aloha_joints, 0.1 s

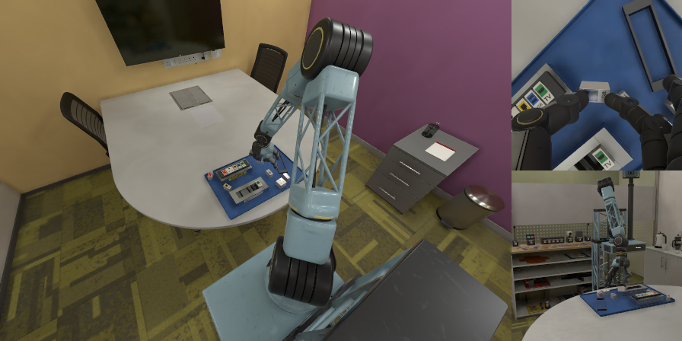R joints 47 39 25 118 112 -16 -8, 657 -295 872, 30 -15 -94, -71 -70 -11, 21, tips 0 -23 176, 30 95 176, 0 21 178, -30 95 176. Torso joints 506. Camera 7 161 1656, 56 -36 -75, -54 -84 0
[0.818, 0.674, 0.441, 2.052, 1.951, -0.275, -0.142, 0.13, 0.000, -0.023, 0.176, 0.030, 0.095, 0.176, 0.000, 0.021, 0.178, -0.030, 0.095, 0.176, 0.506]

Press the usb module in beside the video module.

[0.869, 0.668, 0.548, 2.089, 2.212, -0.420, -0.039, 0.04, 0.000, 0.007, 0.161, 0.030, 0.094, 0.176, 0.000, -0.023, 0.152, -0.030, 0.094, 0.176, 0.506]
